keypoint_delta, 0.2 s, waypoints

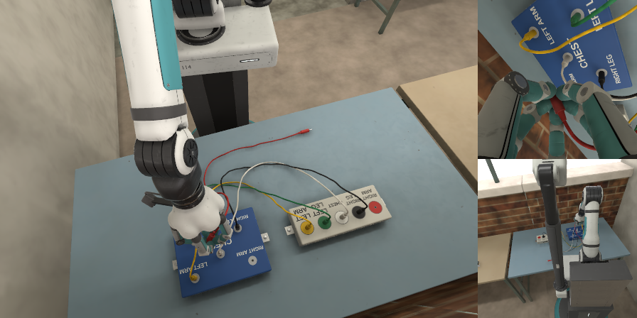R -89 528 83, 12 94 -32, 93 1 37, 10, tips 0 -16 143, 10 -3 145, 7 8 143, -8 9 142, -12 -3 145. Base. Camera 1522, -5 89 46, 100 5 0

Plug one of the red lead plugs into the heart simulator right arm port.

R537518468528507532508502526t500512493i468510471m484482482r516485485l533504473 B500500500
